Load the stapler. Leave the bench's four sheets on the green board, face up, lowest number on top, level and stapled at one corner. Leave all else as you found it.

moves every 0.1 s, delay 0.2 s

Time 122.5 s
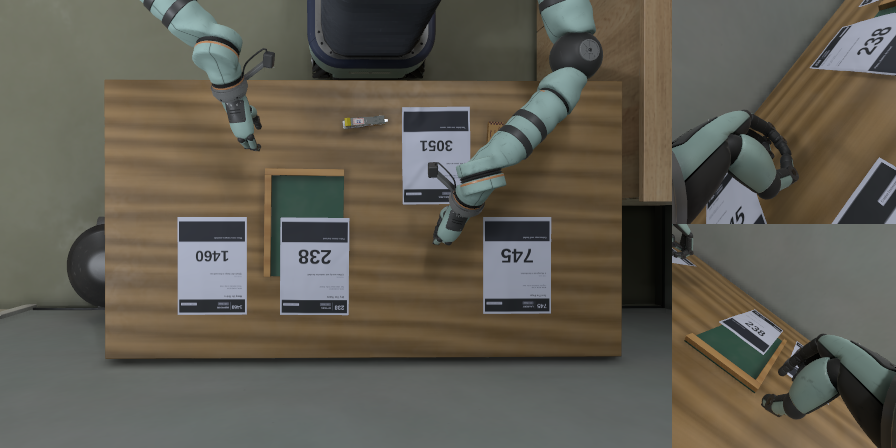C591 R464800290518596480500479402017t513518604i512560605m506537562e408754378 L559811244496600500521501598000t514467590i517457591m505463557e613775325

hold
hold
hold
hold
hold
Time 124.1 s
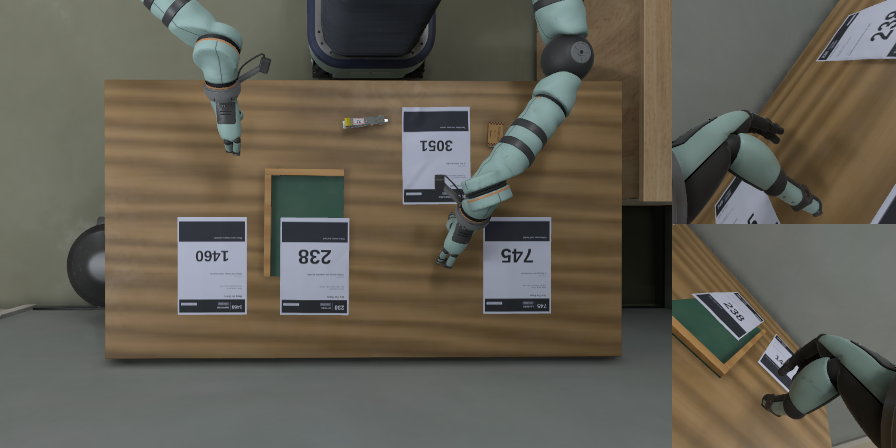C591 R457799288500597475500475403017t513518604i512560605m506537562e408754378 L562812240500600500523501597081t513509604i518411604m504414606e610775324

Li500501501
Li500501501
Li500499500
Li500499500
hold
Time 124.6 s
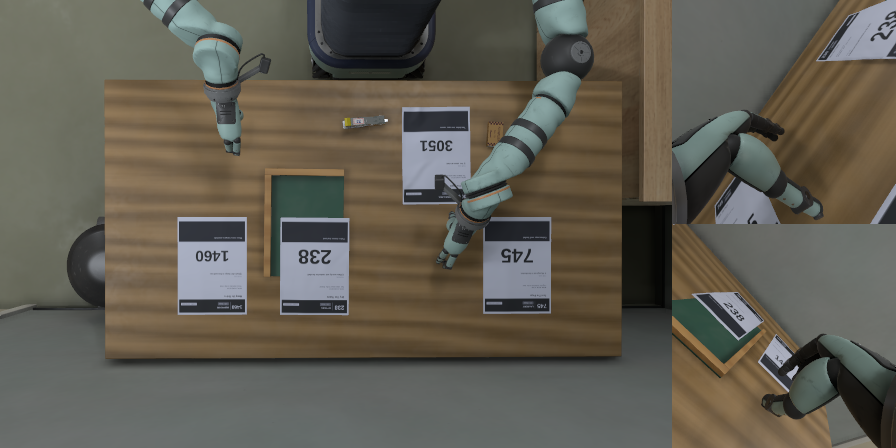C591 R457799288500597475500475403017t513518604i512560605m506537562e408754378 L562812240500600500523501597081t513511603i518411604m503410605e610775324

B502499497
B511497485
B525494468
B537490453
B543488444
B545487442
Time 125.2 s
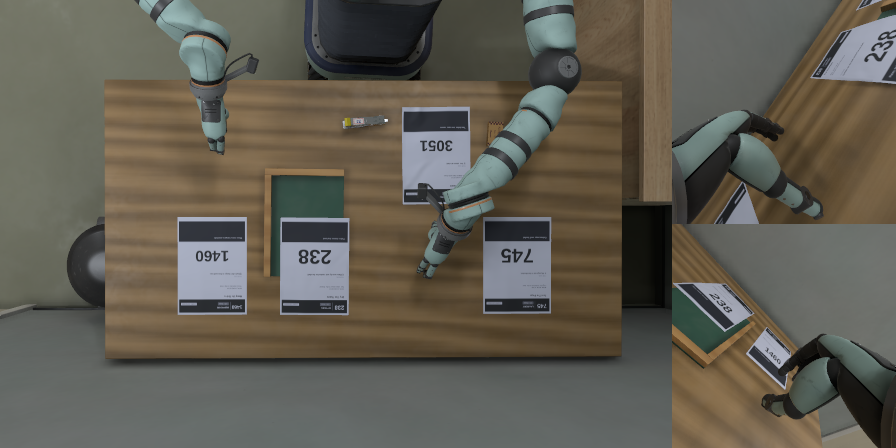C591 R447798288498597474494474404017t513518604i512560605m506537562e404754379 L549810233499600499529501596081t513511603i518411604m503410605e603775315

B540488448
B530491460
B517496477
hold
hold
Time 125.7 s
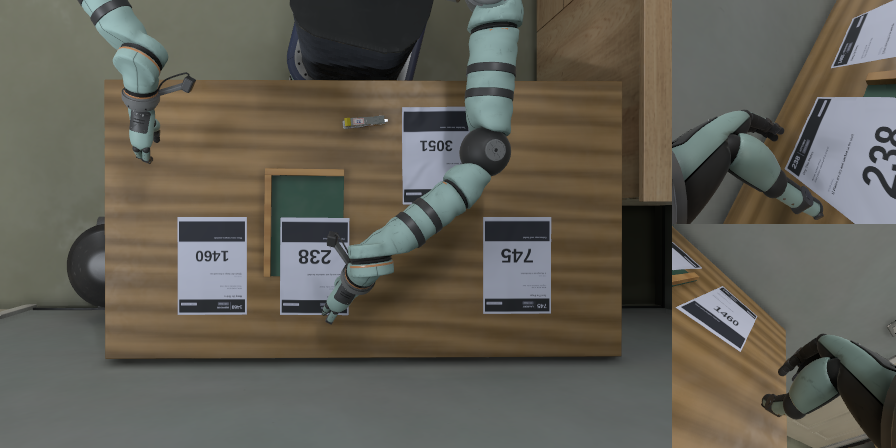C591 R414799285494597476476475406017t513518604i512560605m506537562e390754385 L504812212500600500546500589081t513510603i518411604m503410605e574775283

hold
hold
hold
hold
hold
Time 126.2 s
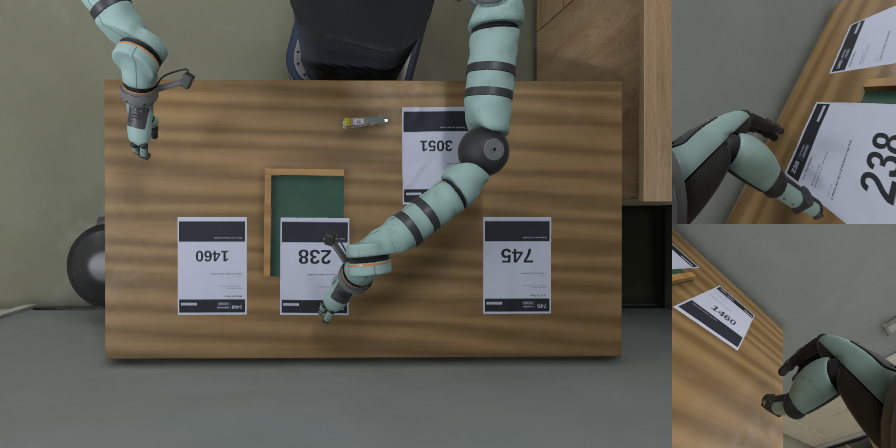C591 R414799286493597475475474406017t513518604i512560605m506537562e390754385 L504811212499600500547501588081t513510603i518411604m503410605e572775281

hold
hold
hold
hold
hold
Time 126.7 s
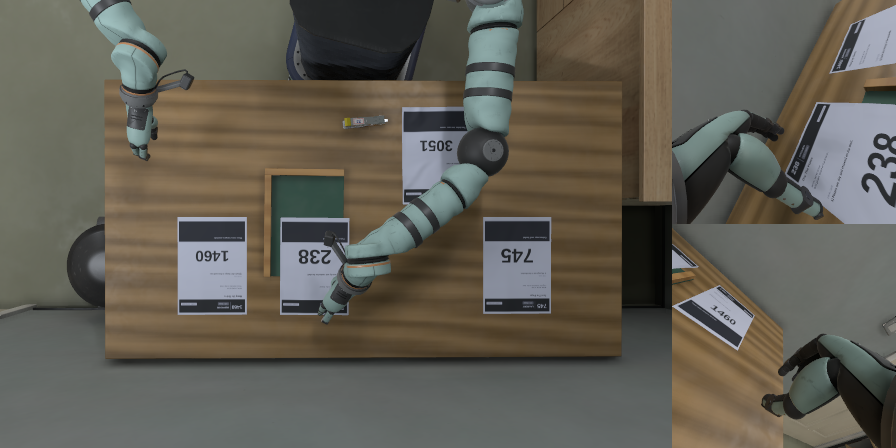C591 R414799285493597475476474406017t513518604i512560605m506537562e390754385 L504811212499600500547501588081t513510603i518411604m503410605e572775281

hold
hold
hold
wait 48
L500509502
L499520503500501500500
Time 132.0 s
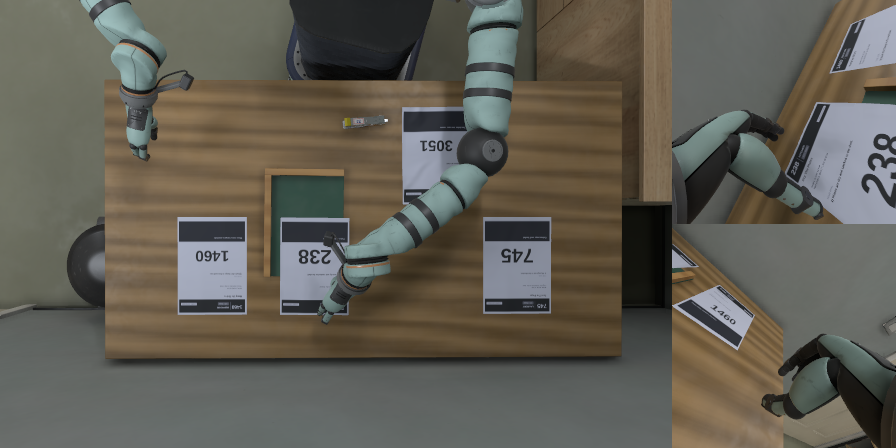C591 R414799285493597475476475406017t513518604i512560605m506537562e390754385 L504812212499600500547501588081t513510603i518411604m503410605e572775281

L499523503
L499522502
L500519502
L501515502
L501508501
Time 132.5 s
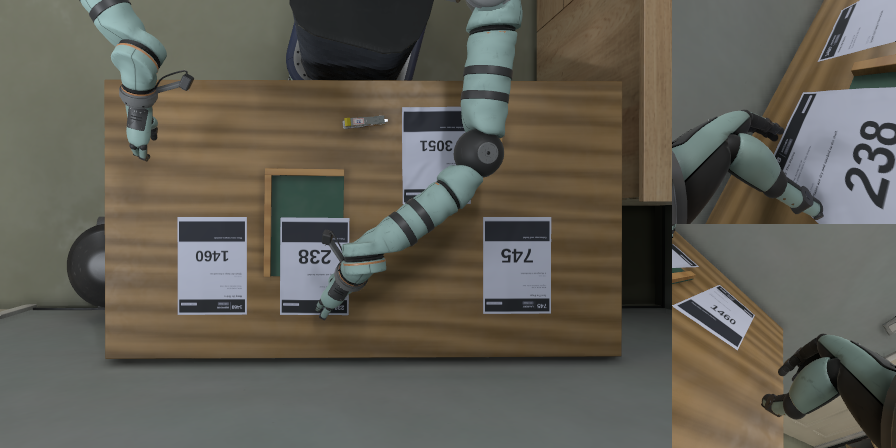C591 R414799285493597475476475406017t513518604i512560605m506537562e390754385 L503823212500600500547500588081t513510603i518411604m503410605e571780281

hold
hold
hold
L502501501
hold
hold
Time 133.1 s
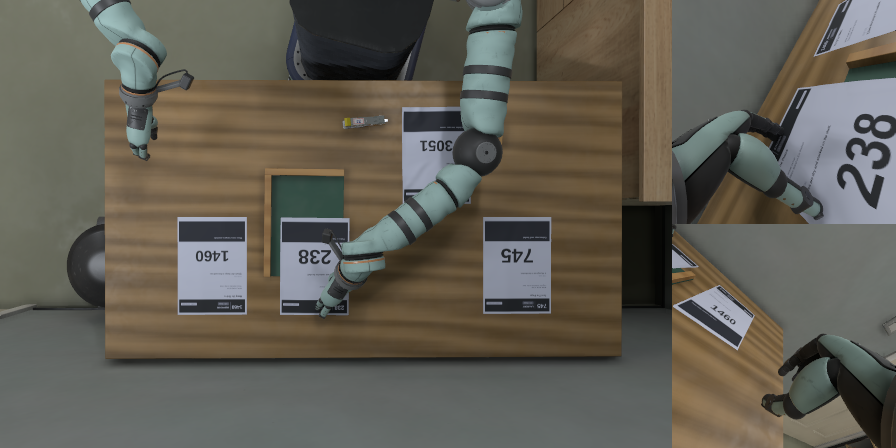C591 R414799285493597475476474406017t513518604i512560605m506537562e390754385 L503825213499600499547501588081t513511603i518411604m503410605e571783282

hold
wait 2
L514501501
L528501501t499500500
L536501501m500501501
L538501501
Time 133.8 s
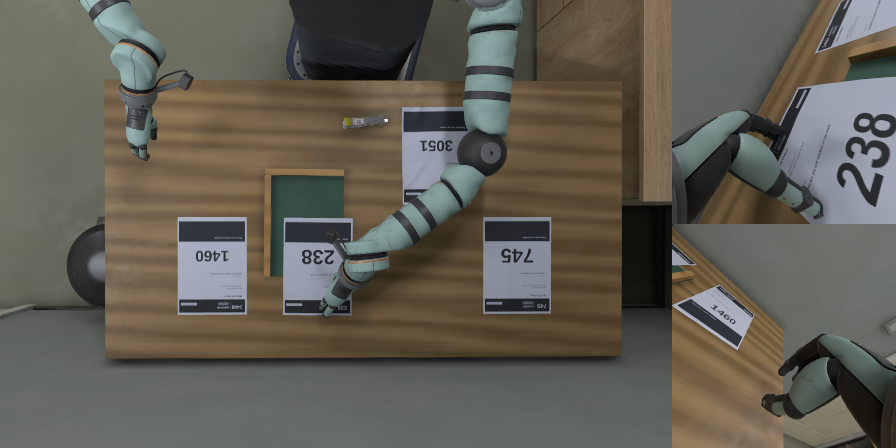C591 R414799285494597475475475406017t513518604i512560605m506537562e390754385 L506825213499600499548501588081t513510603i518411604m504409605e574783282

L539501501m500502501
L538501501m499502501
L538501501t499502499e527498505
L538501501
L539501501501499499500m499503501
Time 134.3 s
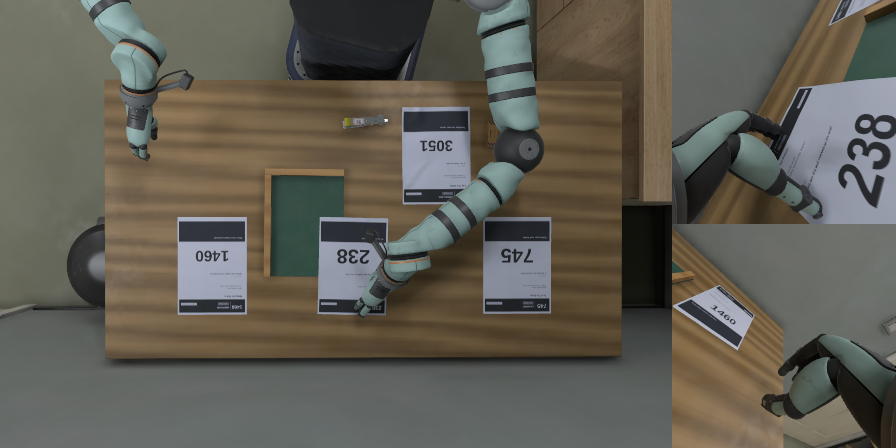C591 R414799285493597475476474406017t513518604i512560605m506537562e390754385 L526825213499600499548502588081t513510603i518411604m504409605e591784283

L539501501t500501500
L538501501t501500500m498504501
L538501501m498505501
L538501501
L537501501
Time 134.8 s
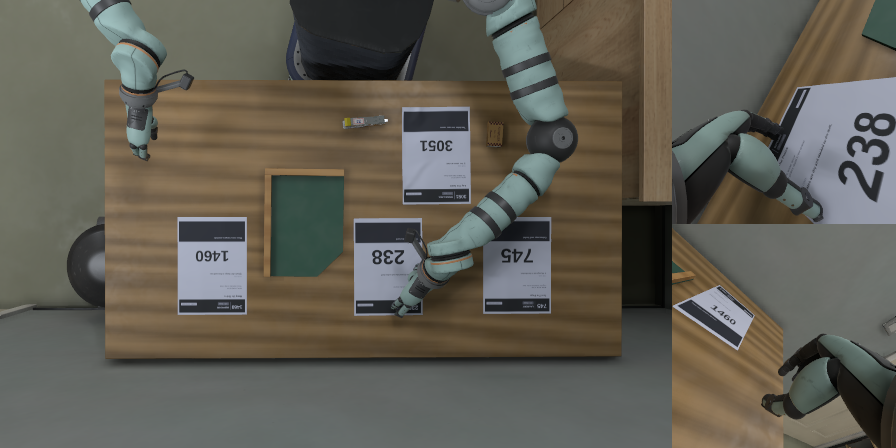C591 R414799285493597475476474406017t513518604i512560605m506537562e390754385 L545825213499600498547502588081t513511603i518411604m504408605e606782288

L535501501501499500500m499505500
L530501501
L519501501
Lm500503501
Lt500499500
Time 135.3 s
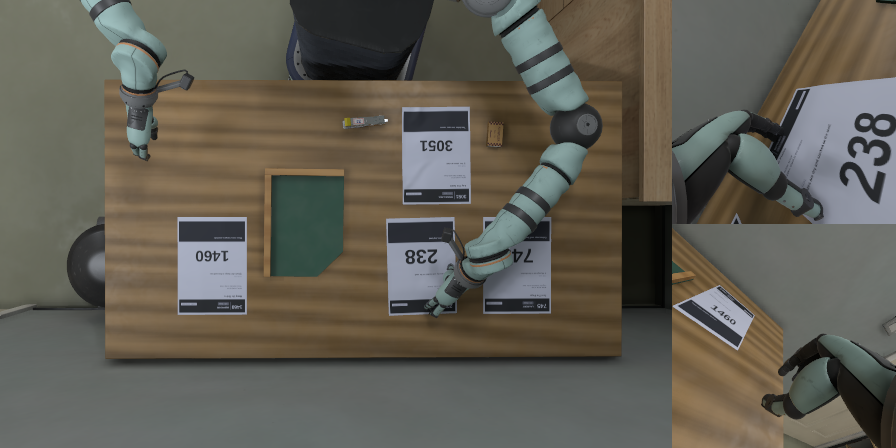C591 R414799285493597475476474406017t513518604i512560605m506537562e390754385 L562826213499600498547502588081t513511603i518411604m503411605e617782294

hold
hold
Lm500502501
hold
hold
hold
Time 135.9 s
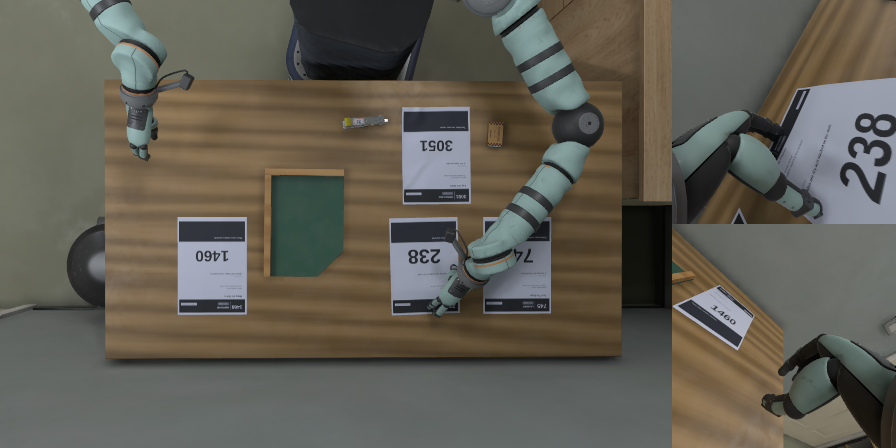C591 R414799285493597475476474406017t513518604i512560605m506537562e390754385 L563825213499600498547502588081t513510603i518411604m503411605e618781294

hold
Lm500501501
hold
hold
hold
hold
Lm500500501
hold
hold
hold
hold
Lm501500500
hold
hold
Lm500499500
hold
hold
Lm500499500
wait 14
Lm499499500
hold
hold
hold
hold
hold
hold
Lm500499501
hold
hold
hold
hold
Lm500501500
hold
Lm501501500
hold
hold
hold
Lm500502501
hold
hold
hold
hold
hold
hold
Lm500503500
hold
hold
L501500501
Lm501503501
hold
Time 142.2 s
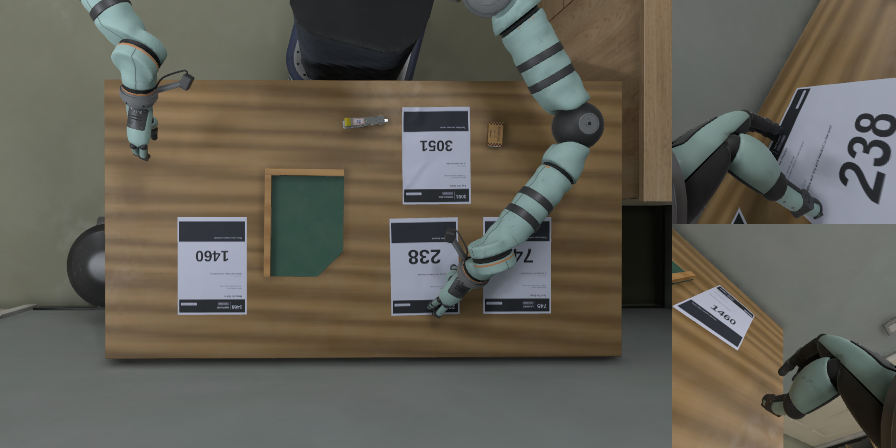C591 R414799285493597475476475406017t513518604i512560605m506537562e390754385 L563826213499600499546502589081t513510603i518411604m503410605e618781294

Lm500503502
hold
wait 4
R515499497499500500500 L501491501
R531501492497500501500 L501481501m500503500
R542501489496500501500 L499474502501501500500m500500499
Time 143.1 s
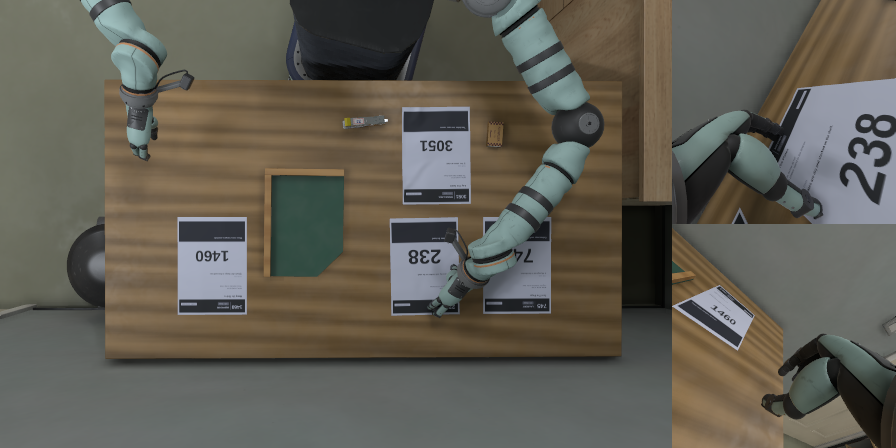C591 R414799285493597475476474406017t513518604i512560605m506537562e390754385 L563825213499600498546502589081t513510603i518411604m503410606e618781294

R548502488496500501500 L496472503501503500500m500498499
R551502488495500501500 L493476505500505500500
R552502488495499501500e514509448 L489482506500507500500
R552502487495499501500e518507448 L482487509500512500500
R551502487495500501500e524508447 L475490512500518500500
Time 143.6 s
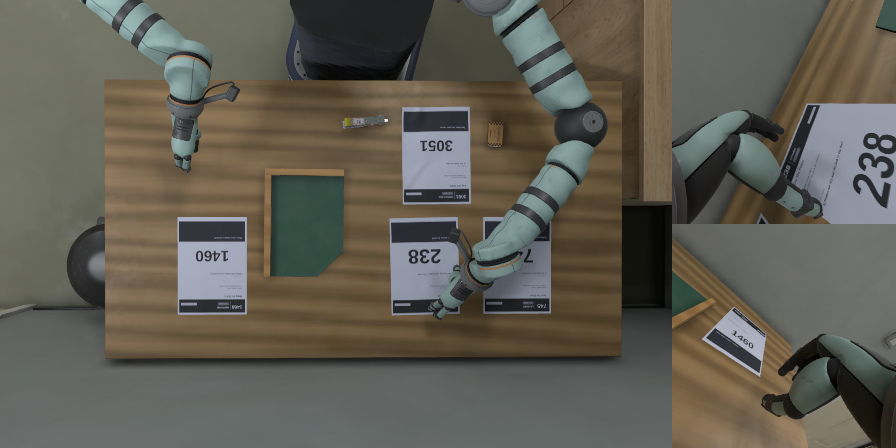C591 R437800279492595469476468408017t513518604i512560605m506537562e391758365 L561814214499600499550501586081t513510603i518411604m503411605e617777293

R551503487495500501500e529510448 L471493514500522500500
R551503487495500501500e535509450 L468497515500525500500
R551502488495499501500e538507455 L467498515500526500500
R551503488495499501500 L467498516500526500500
R551503488495500501500 L467498516500526500500
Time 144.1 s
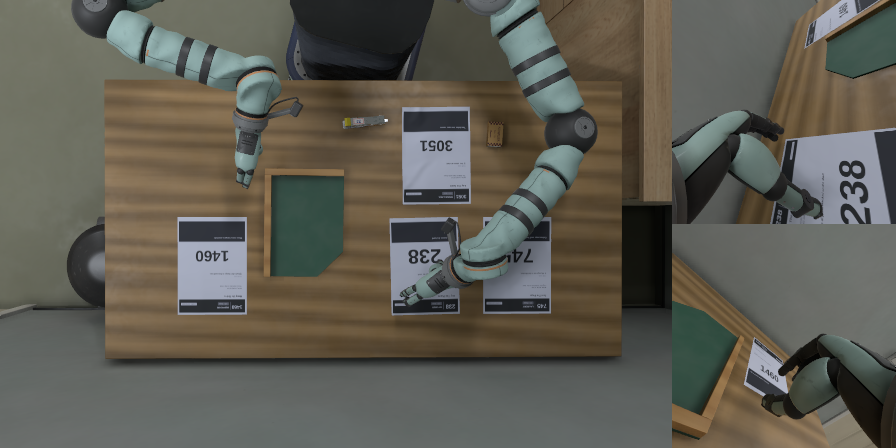C591 R465802271490591460477459412017t513518604i512560605m506537562e406761337 L548810220500600499577500564081t513510603i518411604m503411605e612777290

R551502488495500501500 L467498516500526500500
R551502488495499501500e547508473 L466498516500526500500
R550502488495499501500e550507477 L466498516500526501500
R550502488495499501500e550508481 L467499516501525500500
R549503488496499501500e548509486 L468499515500524500500
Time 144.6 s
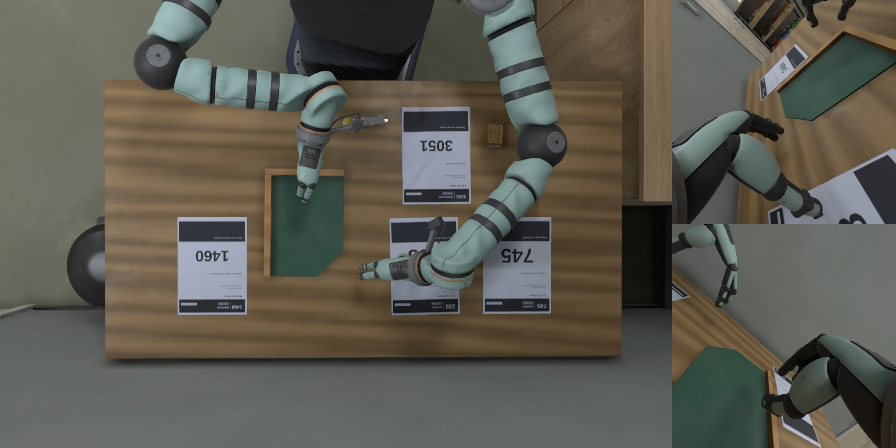C591 R493804263488587453479451416017t513518604i512560605m506537562e431766318 L529810227500600499598500519081t513510603i518411604m503411605e598780285

R541502490496500500500e541508491 L473498513500520500500
R530500494496500500500e530506495 L480498511500515500500
R516500497498499500500 L489498507500508500500
R504499500
hold
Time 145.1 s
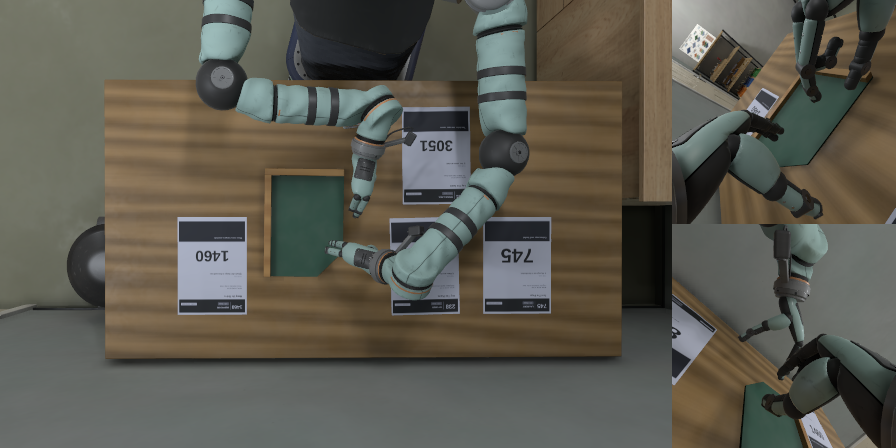C591 R517806256486583446480444419017t513518604i512560605m506537562e456769311 L514810234499600500598501478081t513510603i518411604m503411605e582780281

hold
hold
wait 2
R497498502 L499498502
hold
hold
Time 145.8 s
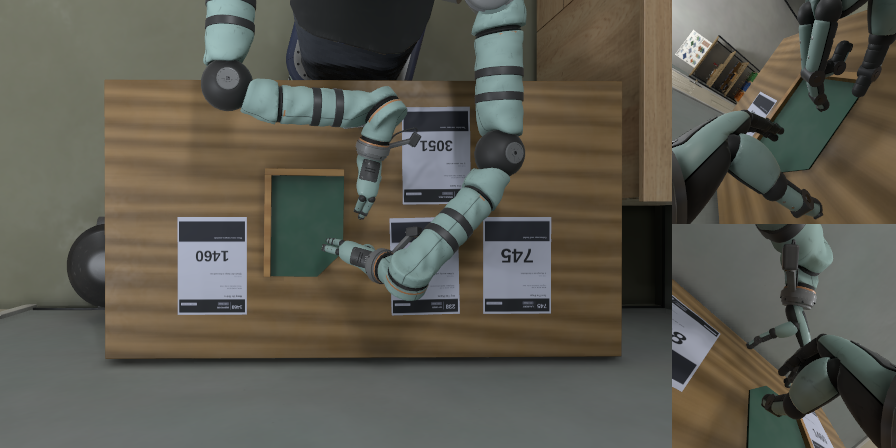C591 R519806256486583446480444419017t513518604i512560605m506537562e456769310 L513810235499600500597501476081t513510603i518411604m503411605e581780281

hold
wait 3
B499500501
B491499505
B479498513
B466498521
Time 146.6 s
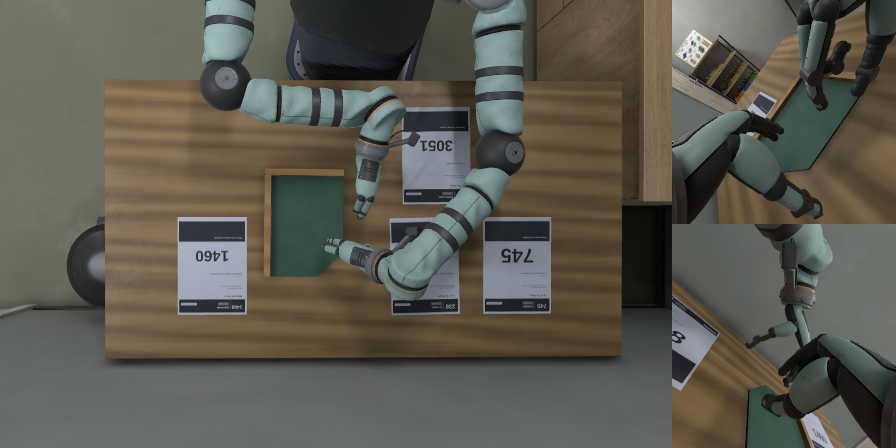C591 R519806256487583446480444419017t513518604i512560605m506537562e456769311 L514810235499600501597501477081t513510603i518411604m503411605e581780282

B456497527
B447496532
B441495536
B438494537
B439494537
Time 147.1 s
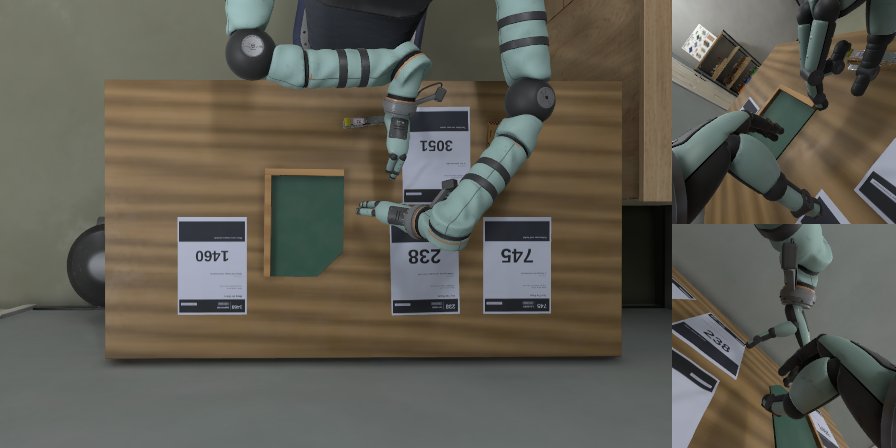C591 R536806279492583445488444418017t513518604i512560605m506537562e467769325 L533810257499600500599501486081t513510603i518411604m503411605e594780306

B443495536
B449496532
B457496527
B467497520
B480499512
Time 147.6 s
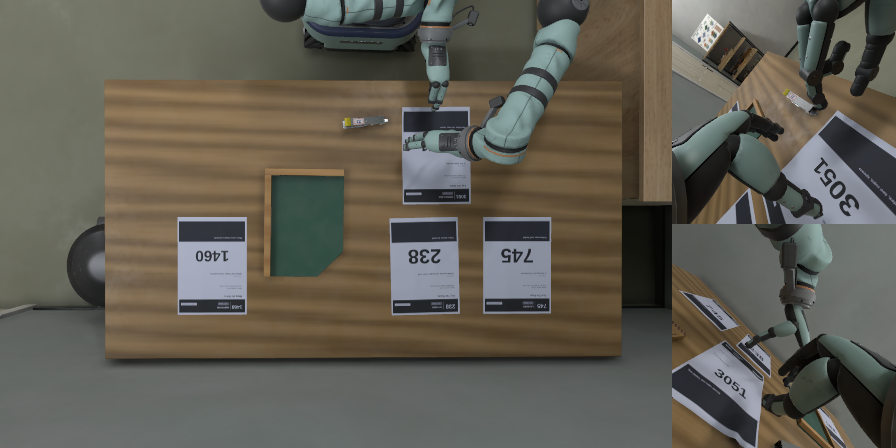C591 R556805313499583444499444417017t513518604i512560605m506537562e481769349 L556809291499600500600501499081t513510603i518411604m503411605e609780348

B492500505
hold
hold
hold
hold
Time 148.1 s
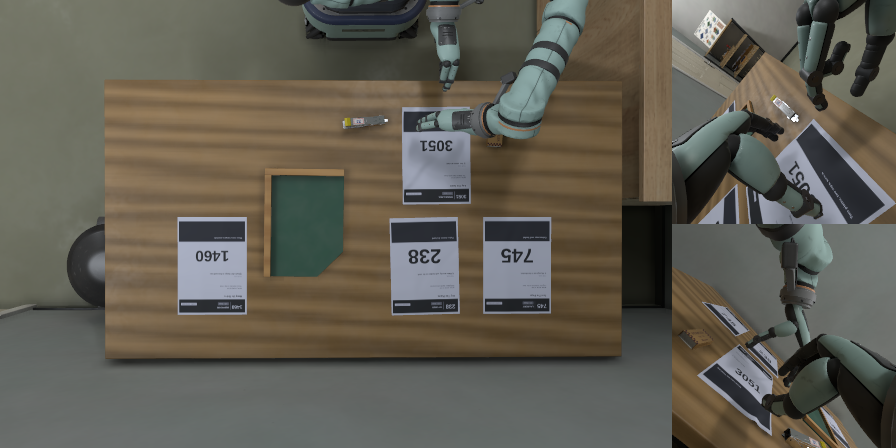C591 R560806320501583444502444417017t513518604i512560605m506537562e485770357 L561810298499600501600501503081t513510603i518411604m503411605e613780361

hold
L499498502
hold
hold
hold
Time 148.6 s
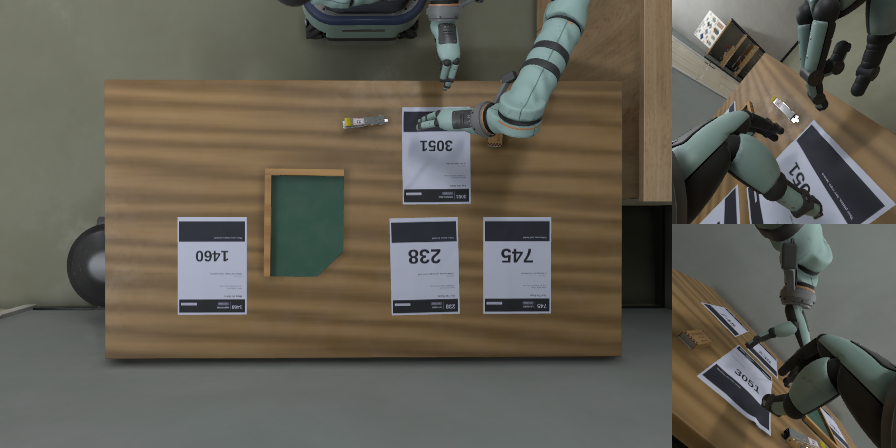C591 R560806321501583444502444417017t513518604i512560605m506537562e485769357 L561810299499600500600501502081t513510603i518411604m503411605e613780361

hold
hold
hold
hold
hold
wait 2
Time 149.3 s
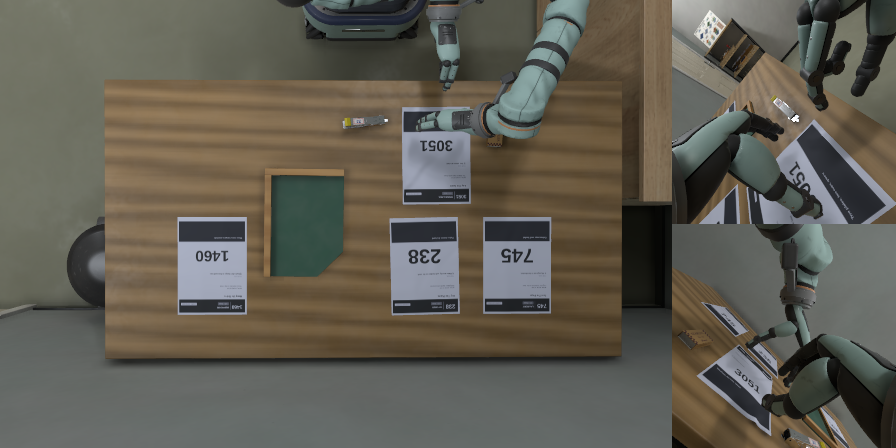C591 R560806320501583444502444417017t513518604i512560605m506537562e485769357 L561810298499600500600501502081t513510603i518411604m503411605e613780361

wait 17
R498502499499500500500 L498511500
R498506496497500500500 L496524498
R498508494496500500500 L496527497
R497509493496500500500 L497524498
R497508495497500499500 L498521500
R498505497498500499500 L499516501
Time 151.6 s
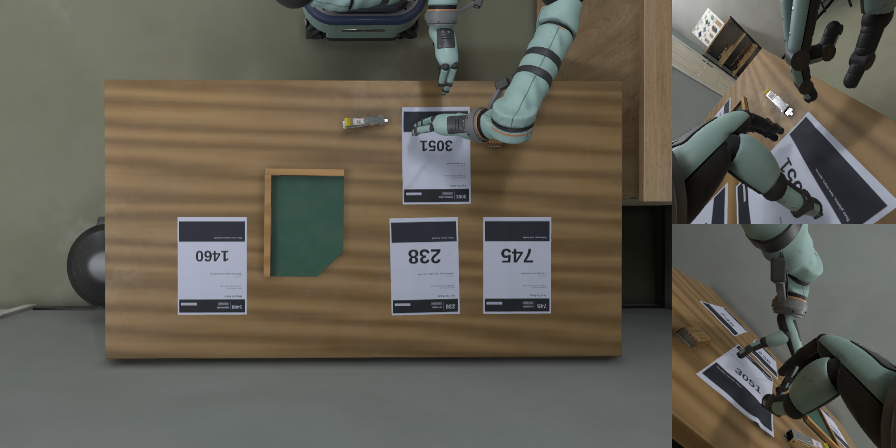C591 R559808318501581441502441419017t513518604i512560605m506537562e485771357 L560818297499600500600501502081t513510603i518411604m503411605e612785361

R498502499498500500500 L499508502
hold
hold
hold
hold
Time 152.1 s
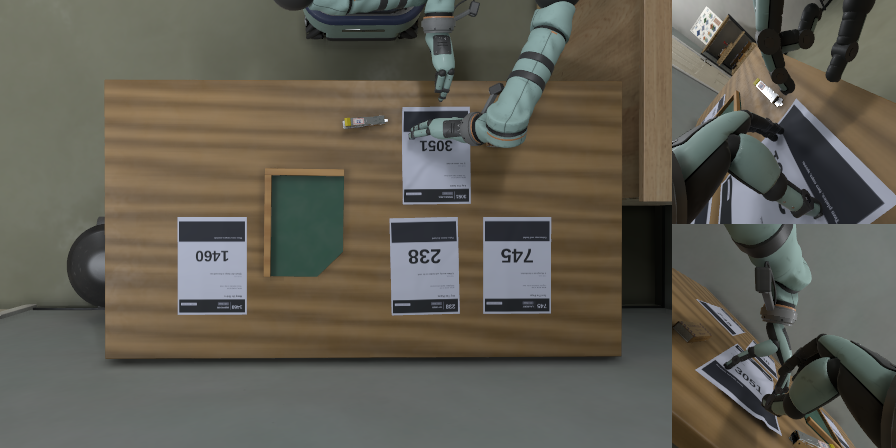C591 R559812316501578438502438422017t513518604i512560605m506537562e485774357 L559825297499600500600501503081t513510603i518411604m503411605e611789361

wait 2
Lt501492502i500504501m500506500
Li500503501m500512500
Li500503500
Lt502492501i500503500
Lt502490501i500503500m500506500
Lt502488501i500504500m500506500
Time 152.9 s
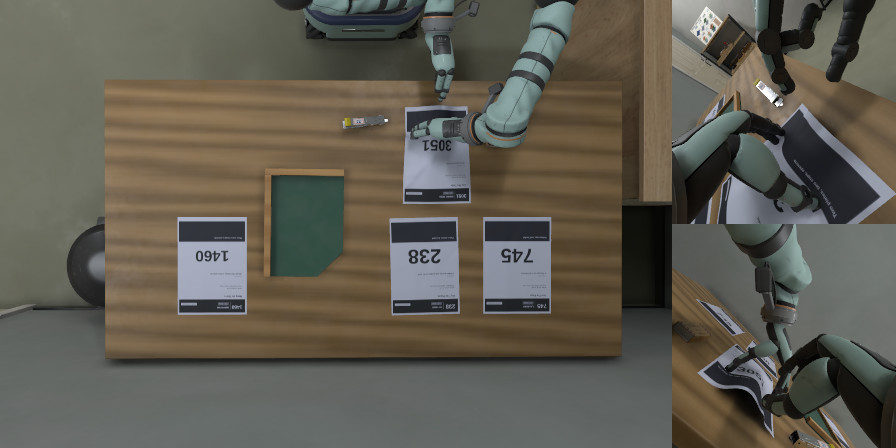C591 R559812316501579438502438421017t513518604i512560605m506537562e485774357 L559825297499600500600501502076t513505604i518415605m503419605e611789361

Lt501496501
Lt500500501
Lt500502500
hold
Lt500502499
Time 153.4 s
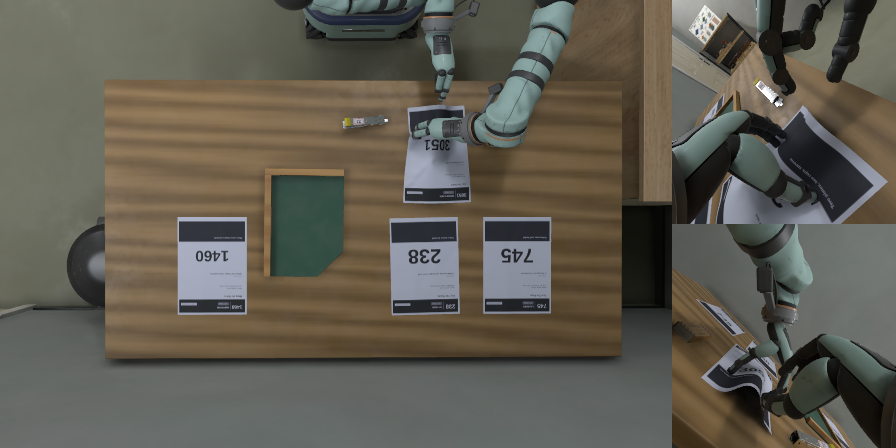C591 R559812316501579438502438421017t513518604i512560605m506537562e485774357 L559825297500600500600500502066t514501605i518420605m503424604e610788361

Lt499502499
R500500500
R500508495
R501516490 Lt500499500
R501520487e505507501
R501519486
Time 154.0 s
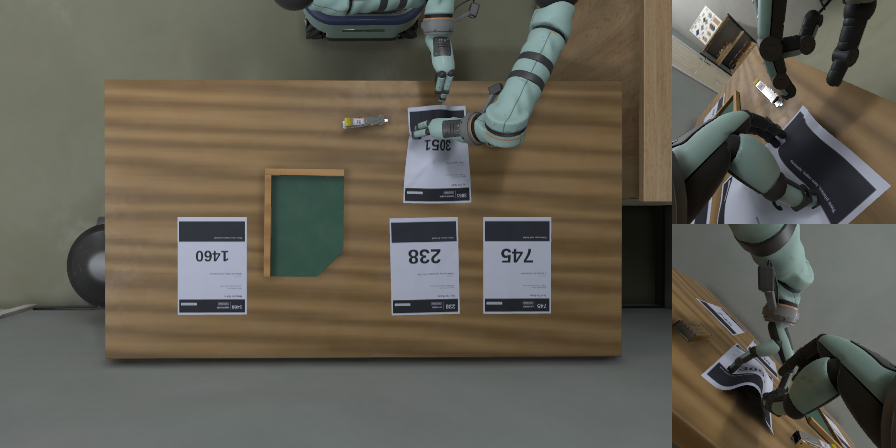C591 R559813315501579438502438421017t513518604i512560605m506537562e485775357 L559825297499600500600501502069t514504604i518420605m503424604e610788361

R501511486
R500504487
R499500487
R499499487
R500499491
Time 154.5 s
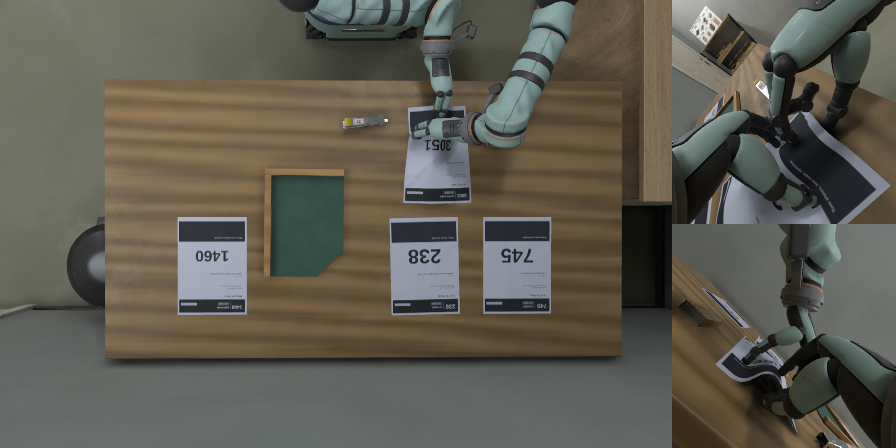C591 R560822307501579438502438421017t513518604i512560605m506537562e488778357 L559825297499600500600501502069t514503604i518420605m503424604e611789361

R500499496
R499498499 L500496501
R499498500 L500491500
L499486499
L499483497
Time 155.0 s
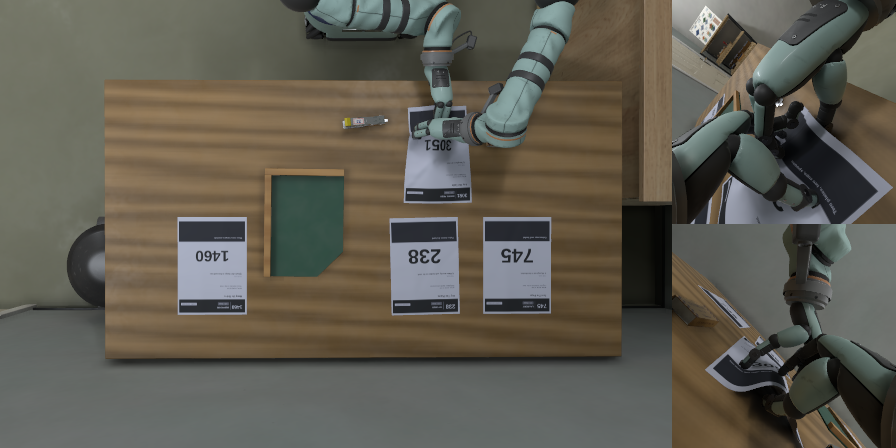C591 R560822303501579438502438421017t513518604i512560605m506537562e488778357 L559825297499600500600501502068t514503604i518420605m503424604e611788361

R499497502 L499480495
R499496501499500500500 L500477495
R499493500497500500500 L502474494
R499492500497500500500e501496500 L503477495
R499495501498500500500e501496500
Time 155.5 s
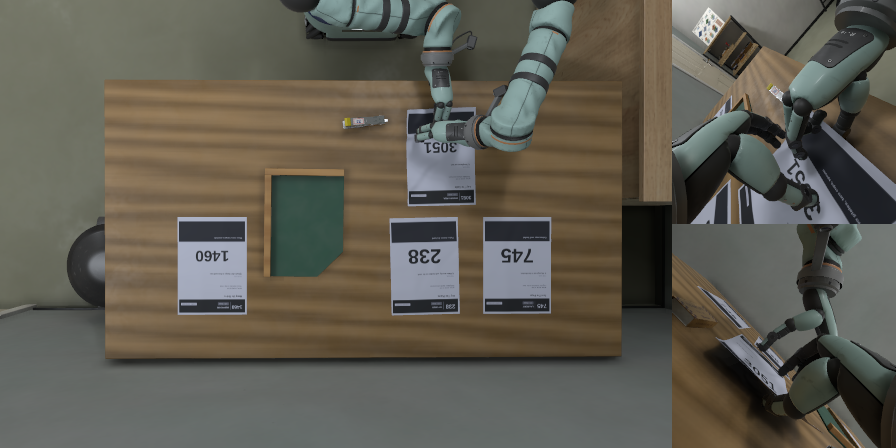C591 R560821302501578438502438422017t513518604i512560605m506537562e488777357 L559816294499600500600501502068t514503604i518420605m503425604e607782359

L500496501
R499498501 L500498502
R499498501 L499499503
hold
hold
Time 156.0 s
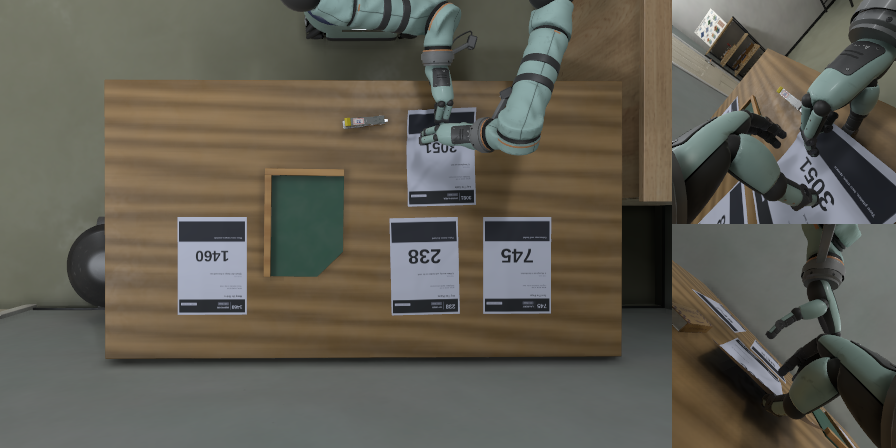C591 R560819302501576435502435424017t513518604i512560605m506537562e488776357 L560811292499600500600501502068t514503604i518420605m503425605e604778358

R499492500497500500500 L519490501
R499485499494500499500 L538483500
R500483499493500499500 L538485502
R500485499494500500500 L529491503
R499491499 L516496502
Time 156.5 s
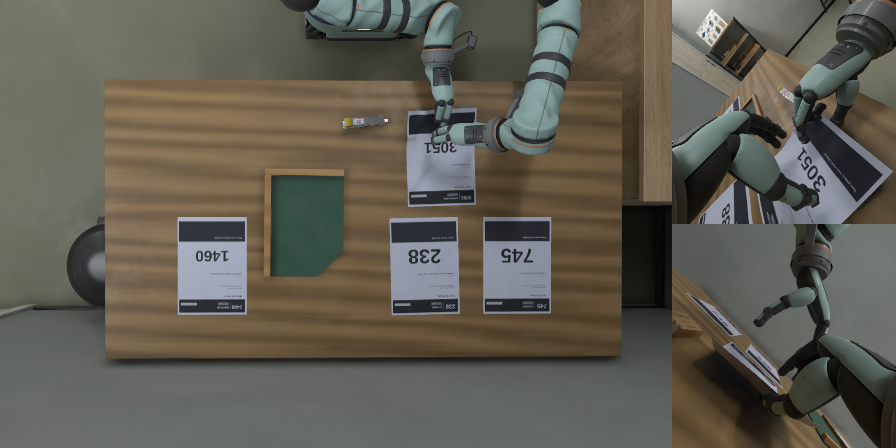C591 R560816301502573432501432427017t513518604i512560605m506537562e488775357 L569807291499600500600501503068t514503604i518420605m503425605e608777359

R498496500499500500500 L504498502
hold
hold
hold
hold
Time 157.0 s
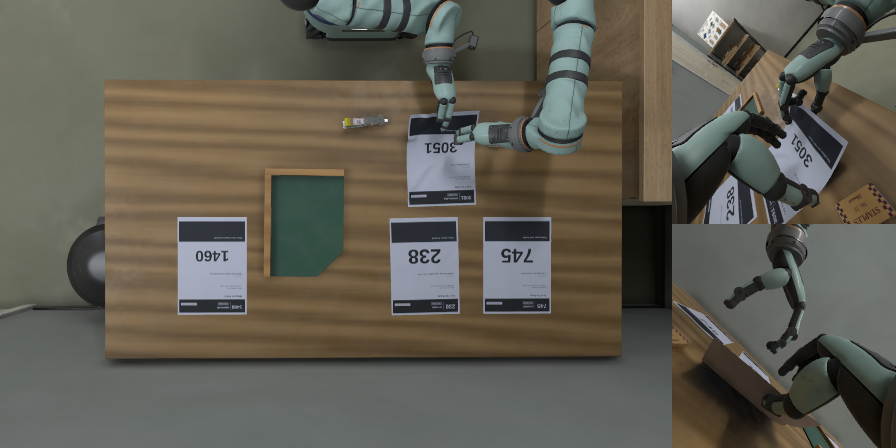C591 R560813300502570428502428430017t513518604i512560605m506537562e488775357 L577806291499600500600501502068t514503604i518420605m503425605e610775360

L499498503
R500499502 L499498504
hold
hold
hold
hold
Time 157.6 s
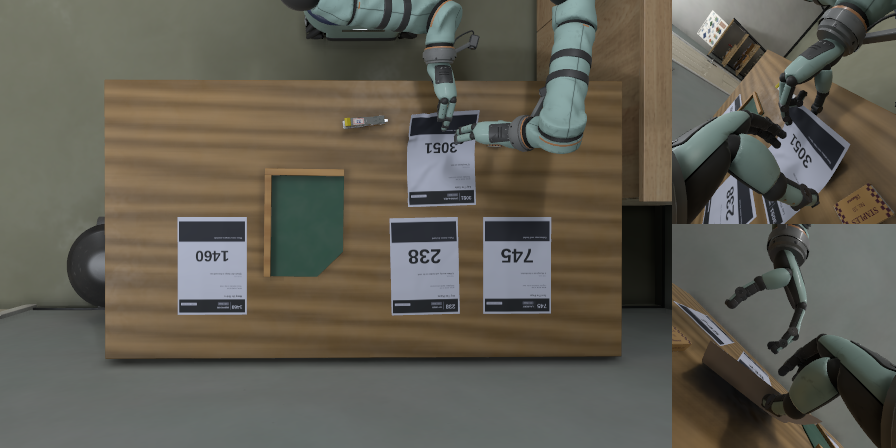C591 R560813301501570428502428430017t513518604i512560605m506537562e488775357 L577806292499600500600501502068t514503604i518420605m503425605e611776360

Rt500504500i500495500 L510498503t499502501i500497501m500491501
L523498503t499507499i500494500m500486500
Ri500495500 L530499504t499507499i500492499m500487500
Rt500503500i500495500 L532499506500498500500
Rt500503500i501495500 L531499512500494500500
Rt500503500i501495500 L528498519500491499500t500501500
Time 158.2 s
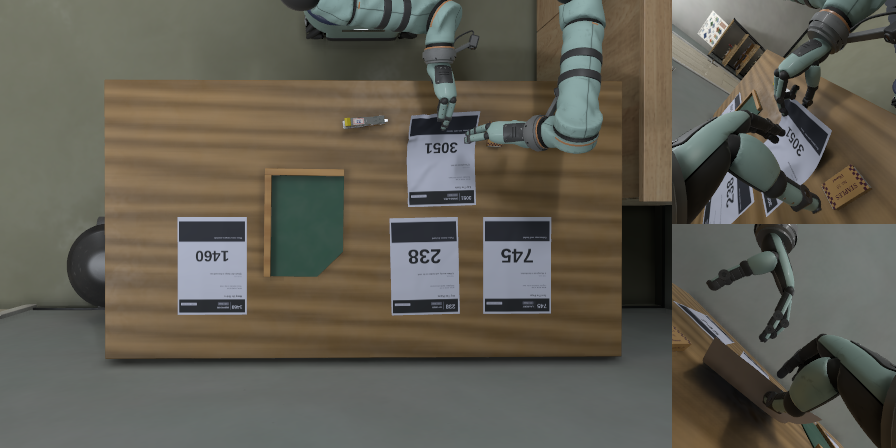C591 R560813301502570428502428430012t513522604i512556605m506537562e488775357 L586806292499600500600501502081t513508604i518413605m503413605e614775361

Rt500503500i501495500 L524498525500488500500
Rt500503500i500495500 L520499529500485500500e546508532
Rt500504500i500495500 L516499532500483500500e544502536
Rt500504500i501495500 L513499533500483500500e538501537
Rt500504500i501495499 L512499533500482501500
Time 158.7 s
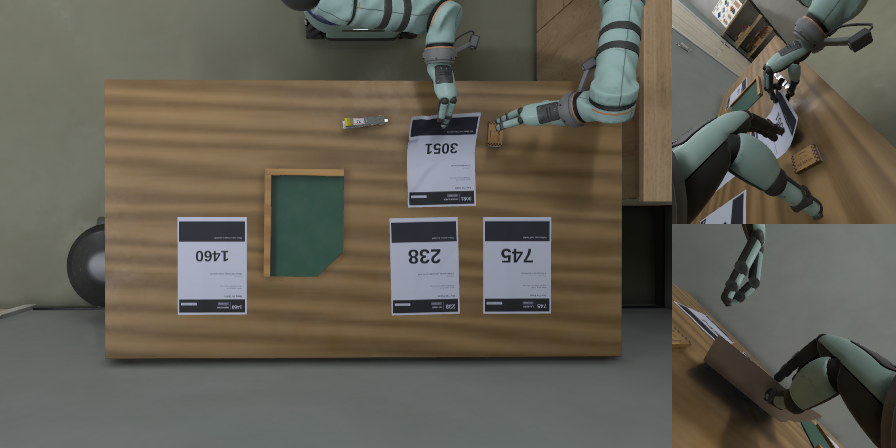C591 R560813301502570428502428430005t513526604i514549606m506537562e488775357 L601806302500600499598500522081t513511603i518412604m503411605e637780374

R498497501t500504500i501494499 L512500533501482501500
R499488497504500500500t500504500e501488501 L511499530501484501500
R499479494508500500500t499504500i500497499e500480501 L508499524501487501500
R499474493509500500500t500505500i501496499e498480501 L504498515500493500500
R498474492509500500500t500506500e497481501 L500499506500498500500
